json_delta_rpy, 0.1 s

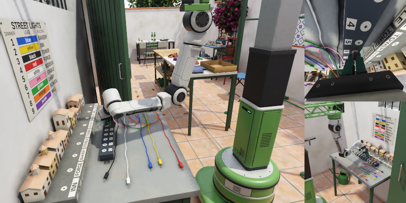R 811 -24 68, 24 -54 -81, 92 39 1, 11. Base. Camera 681 929 562, -12 -92 -38, -99 15 -3

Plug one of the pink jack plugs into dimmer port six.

{"arm": {"position": {"x": 0.2, "y": 0.5, "z": -1.6}, "grip": 0.00}}
